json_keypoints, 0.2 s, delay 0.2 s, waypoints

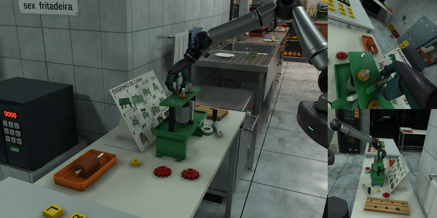R 610 -219 998, 1 -1 -100, 95 32 1, 17, tips 15 31 124, 24 63 125, 6 63 124, -10 40 66, -21 40 59. Base. Camera 612 1075 1380, 4 -94 -34, -100 -5 1
{"arm": {"points": [609.4, -218.6, 1117.9, 592.6, -225.2, 997.8, 627.9, -213.3, 998.0], "thumb": [14.9, 31.0, 124.0], "index": [24.2, 63.3, 124.8], "middle": [6.0, 63.2, 124.3], "ring": [-9.9, 39.8, 66.4], "little": [-21.0, 39.6, 59.2]}, "base": [0.0, 0.0, 0.000]}

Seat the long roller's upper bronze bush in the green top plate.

{"arm": {"points": [608.6, -217.4, 1104.1, 599.0, -220.5, 984.2, 618.0, -214.3, 984.1], "thumb": [16.0, 44.1, 119.9], "index": [23.0, 57.3, 122.8], "middle": [6.3, 58.2, 122.6], "ring": [-9.9, 39.8, 63.2], "little": [-21.0, 39.6, 57.2]}}
